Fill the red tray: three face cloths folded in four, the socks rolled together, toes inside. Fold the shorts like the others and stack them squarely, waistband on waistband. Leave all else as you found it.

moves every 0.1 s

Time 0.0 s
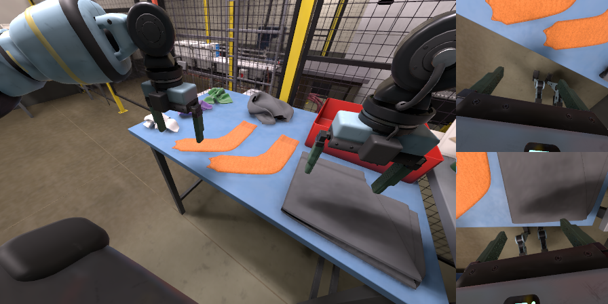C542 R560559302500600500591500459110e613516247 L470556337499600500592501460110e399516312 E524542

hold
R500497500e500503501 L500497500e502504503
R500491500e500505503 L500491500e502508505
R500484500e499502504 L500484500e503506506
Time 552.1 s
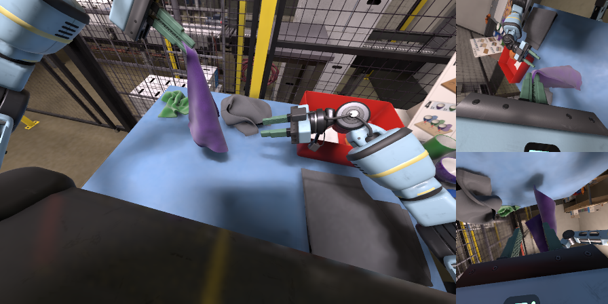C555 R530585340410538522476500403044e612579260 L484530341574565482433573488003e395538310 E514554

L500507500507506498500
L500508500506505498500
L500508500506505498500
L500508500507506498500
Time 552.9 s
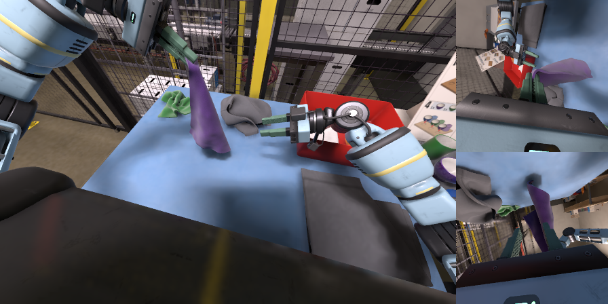C555 R530585340410538522476500403044e612579260 L484537341574564481437577514003e393543309 E514554

hold
hold
hold
hold
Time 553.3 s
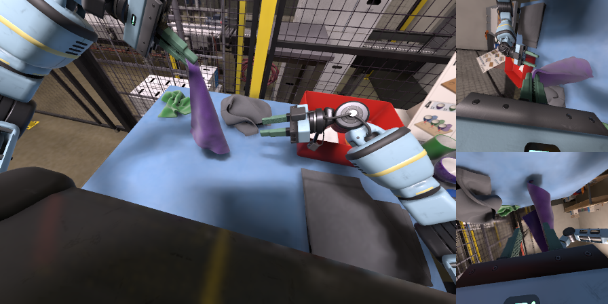C555 R530585340410538522476500403044e612579260 L484537341575564481438577515003e393543309 E514554

hold
hold
hold
hold
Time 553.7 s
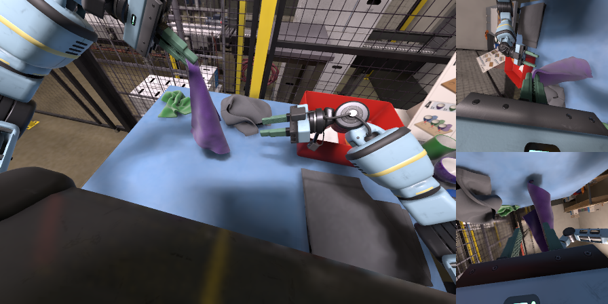C555 R530585340410538522476500403044e612579260 L484537341575564481438577515003e393543309 E514554

hold
hold
hold
hold
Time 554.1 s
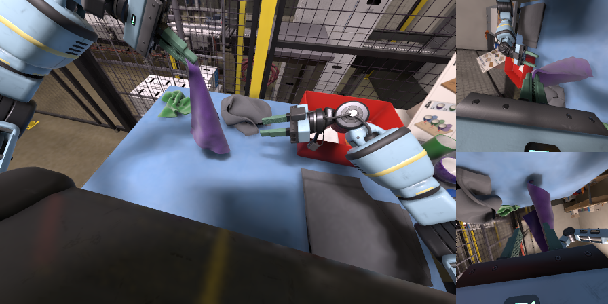C555 R530585340410538522476500403044e612579260 L484537341575564481438577515003e393543309 E514554

hold
hold
hold
L500494500498503502500
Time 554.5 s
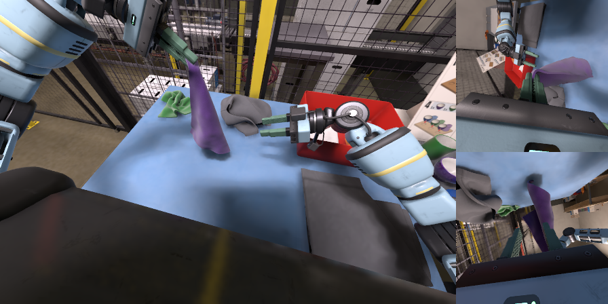C555 R530585340410538522476500403044e612579260 L484537341574564481437577515003e393543309 E514554

L500488499496505504500
L500486499495506504500
L500487500494506504500
L500492499495505505500
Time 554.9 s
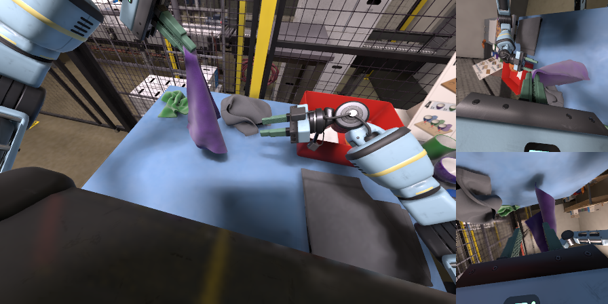C555 R530585340410538522476500403044e612579260 L484531341568567469434574514003e400538313 E514554

L500497499496505505500
L500499499496505504500
L500499499496505504500
L500500499496505505500
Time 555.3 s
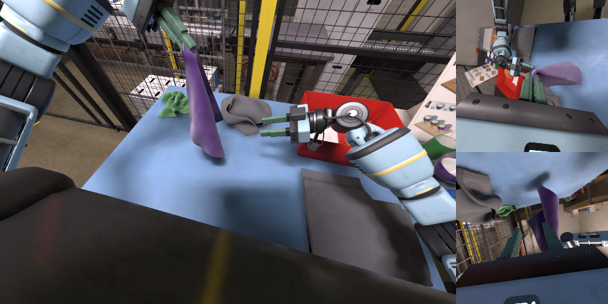C555 R530585340410538522476500403044e612579260 L484531341561569460430570515003e406536316 E514554

L500500500496505505500
L501499499496505504500
L500499499496505504500
L500500499496505505500
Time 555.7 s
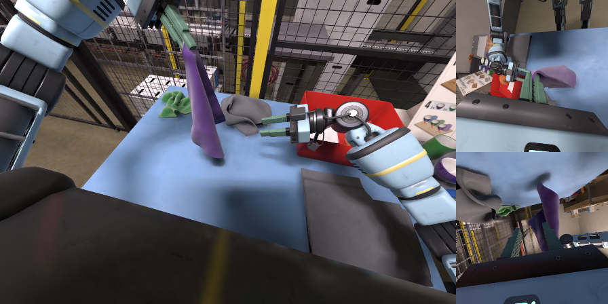C555 R530585340410538522476500403044e612579260 L484530340553570451427566516003e411534318 E514554

L500500499496505505500
L500500500496505505500
L500500500496504504500e511493503
L500503499497503502500
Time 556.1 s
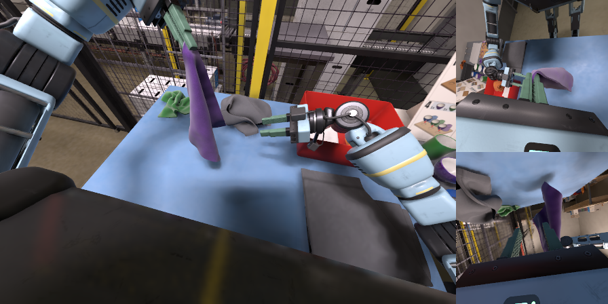C555 R530585340410538522476500403044e612579260 L484530340545569444424563517003e417531320 E514554

L500506499499502501500e498496499
L500508500e496496499
L499506500500501500500e497500499
L500507500e497501499
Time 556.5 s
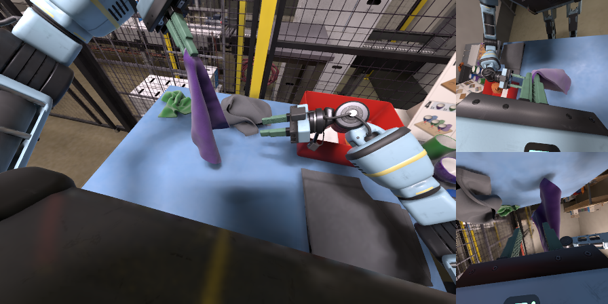C555 R530585340410538522476500403044e612579260 L484534340543569442424562518003e416531319 E514554

L500508500500501500500e497502499
L500507499e499505500
L500507500500501500500e499503500
Le500502500
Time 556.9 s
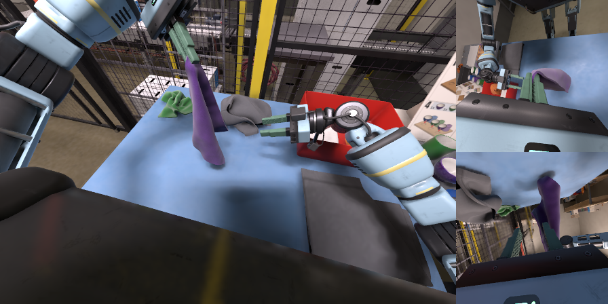C555 R530585340410538522476500403044e612578260 L484537340543569442424563519003e415532319 E514554

L500501500
hold
hold
hold
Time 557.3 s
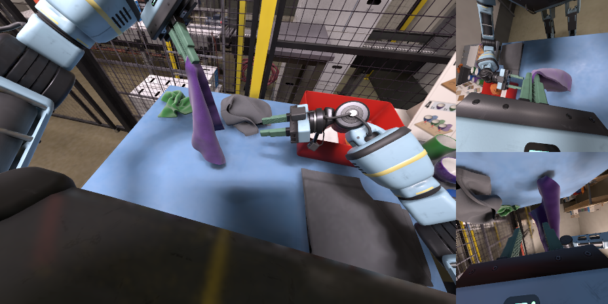C555 R530584340410538522476500403044e612578260 L484537340543569442424563519003e415532319 E514554

hold
hold
hold
hold
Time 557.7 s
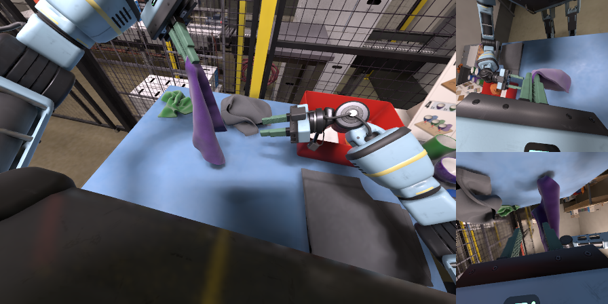C555 R530584340410538522476500403044e612578260 L484537340543569442424563519003e415532319 E514554

hold
hold
hold
hold
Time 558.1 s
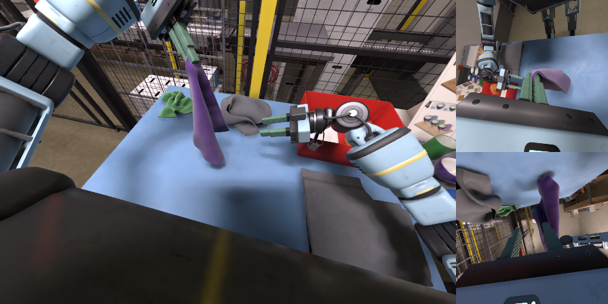C555 R530584340410538522476500403044e612578260 L484537340543569442424563519003e415532319 E514554

hold
hold
hold
hold
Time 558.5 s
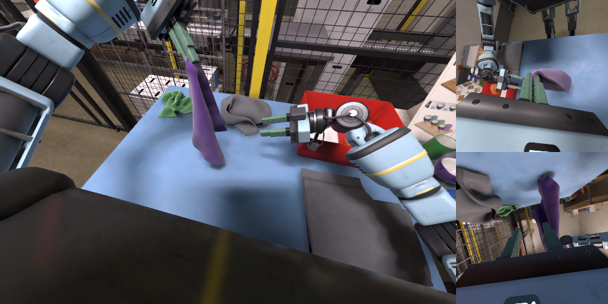C555 R530584340410538522476500403044e612578260 L484537340543569442424563519003e415532319 E514554

hold
hold
hold
hold
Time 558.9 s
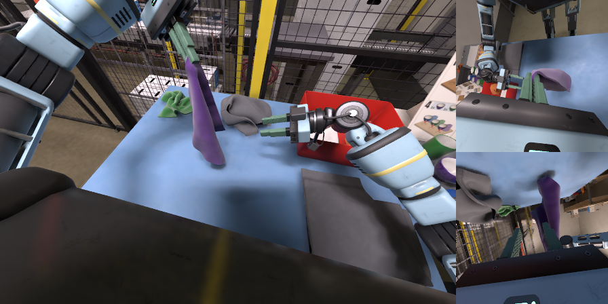C555 R530584340410538522476500403044e612578260 L484537340543569442424563519003e415532319 E514554

R491502503501499501500
R481505506501497501497
R477506507500496501500
R477505507500496501500
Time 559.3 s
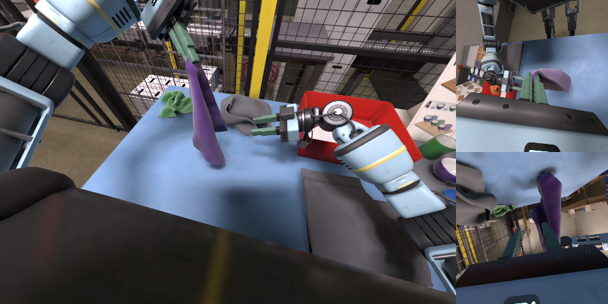C555 R522586342408536518481500402041e607580264 L484537340543569442424563519003e415532319 E514554

R478505506500497501500
R479506506500497500500
R478506507500497500500
R478505507500497501497
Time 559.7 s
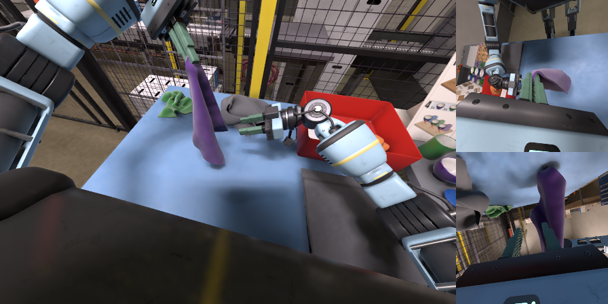C555 R512589345407535513486500401041e599580269 L484537340543569442424563519003e415532319 E514554

R478505507501496501500
R480505506501497501500
R487503504500498501500
hold
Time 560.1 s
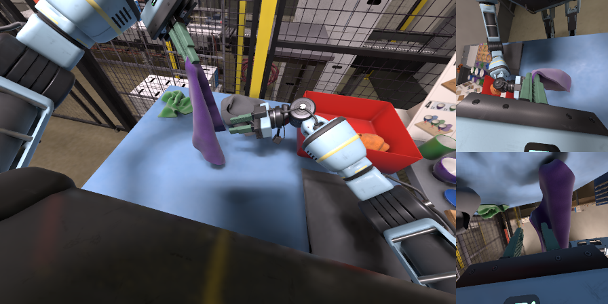C555 R505591348406534509490500401038e591580273 L484537340543569442424563519003e415532319 E514554

L500500500
hold
hold
hold
